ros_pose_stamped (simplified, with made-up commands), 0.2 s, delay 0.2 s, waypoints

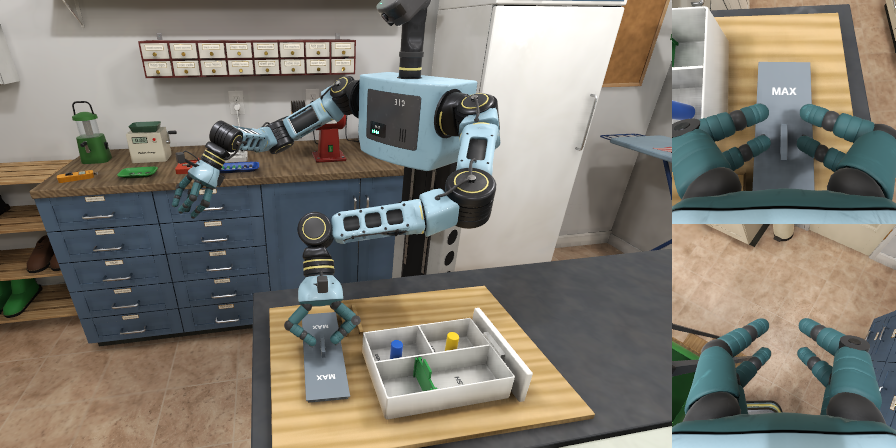R 641 -243 143, 64 -1 -77, -1 -100 0, 30, tips 19 -23 131, 19 23 131, -19 24 131, -19 -23 131. L 616 324 48, 35 53 -77, 84 -55 0, 26, tips 19 21 109, 19 -21 109, -19 -21 109, -19 21 109. Base. Camera 938 747 571, -57 -69 -45, -77 64 0
right_pose: {position: {x: 0.6414, y: -0.2432, z: 0.1431}, orientation: {x: 0.941, y: -0.006, z: 0.338, w: 0.004}}
right_gripper: {position: 0.0300}
right_thumb: {thumb_x: 0.0186, thumb_y: -0.0231, thumb_z: 0.1314}
right_index: {index_x: 0.0186, index_y: 0.0231, index_z: 0.1308}
right_middle: {middle_x: -0.0186, middle_y: 0.0237, middle_z: 0.1310}
right_ring: {ring_x: -0.0186, ring_y: -0.0232, ring_z: 0.1311}
left_pose: {position: {x: 0.6157, y: 0.3240, z: 0.0482}, orientation: {x: -0.828, y: -0.446, z: -0.299, w: 0.162}}
left_gripper: {position: 0.0262}
left_thumb: {thumb_x: 0.0186, thumb_y: 0.0214, thumb_z: 0.1091}
left_index: {index_x: 0.0186, index_y: -0.0211, index_z: 0.1090}
left_middle: {middle_x: -0.0186, middle_y: -0.0215, middle_z: 0.1093}
left_ring: {ring_x: -0.0186, ring_y: 0.0211, ring_z: 0.1090}
base: {forward: 0.0000, left: 0.0000, turn_left: 0.000}

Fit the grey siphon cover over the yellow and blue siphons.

right_pose: {position: {x: 0.6416, y: -0.2434, z: 0.1429}, orientation: {x: 0.940, y: -0.005, z: 0.341, w: 0.007}}
right_gripper: {position: 0.0297}
right_thumb: {thumb_x: 0.0186, thumb_y: -0.0232, thumb_z: 0.1314}
right_index: {index_x: 0.0186, index_y: 0.0232, index_z: 0.1308}
right_middle: {middle_x: -0.0186, middle_y: 0.0236, middle_z: 0.1310}
right_ring: {ring_x: -0.0186, ring_y: -0.0231, ring_z: 0.1312}
left_pose: {position: {x: 0.6154, y: 0.3243, z: 0.0312}, orientation: {x: -0.828, y: -0.448, z: -0.297, w: 0.159}}
left_thumb: {thumb_x: 0.0186, thumb_y: 0.0213, thumb_z: 0.1098}
left_index: {index_x: 0.0186, index_y: -0.0220, index_z: 0.1095}
left_middle: {middle_x: -0.0186, middle_y: -0.0211, middle_z: 0.1094}
left_ring: {ring_x: -0.0186, ring_y: 0.0220, ring_z: 0.1096}
